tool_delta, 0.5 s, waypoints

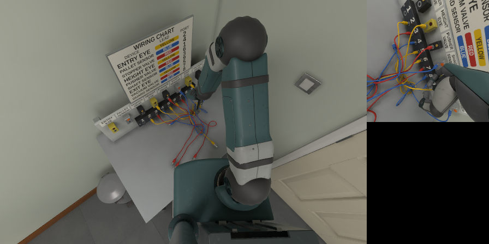R 82 753 540, 41 89 19, -74 21 64, 5, tips 18 32 106, 18 61 108, 6 43 74. Camera 941, 0 88 47, 100 0 0

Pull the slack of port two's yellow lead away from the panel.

R558494495491553575499t500500500i500500500m500500500
